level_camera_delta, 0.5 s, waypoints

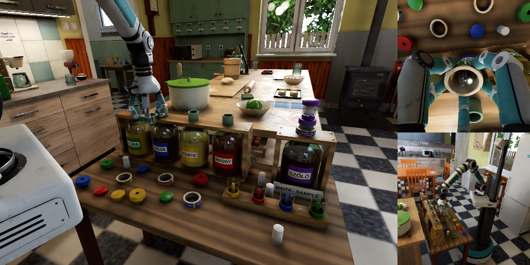R -192 255 756, 0 100 -1, -9 1 100, 49, tips 0 -32 146, 30 -10 145, 18 28 146, -19 27 146, -32 -9 145. Base. Camera 491, -1 40 92, 100 3 0

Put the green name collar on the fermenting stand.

R405419652501506500485t500540472i452517457m469456455r531455455l551513458 B500500500
